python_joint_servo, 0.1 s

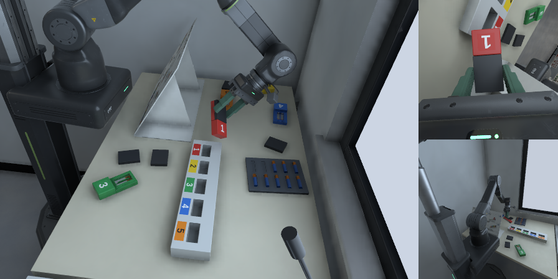R joints -10 64 70 -8 89 63, 517 -11 128, -64 -25 -73, -52 -56 65, 49. Torso joints 536. Base. Camera 593 -806 675, -11 76 -64, 98 19 5
arm.servo_j([-0.182, 1.112, 1.223, -0.132, 1.547, 1.100])
arm.gripper.move(0.049)
torso.move(0.536)
base.move(0.000, 0.000, 0.000)

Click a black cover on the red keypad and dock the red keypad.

arm.servo_j([-0.113, 1.145, 1.168, -0.125, 1.666, 0.744])
arm.gripper.move(0.039)
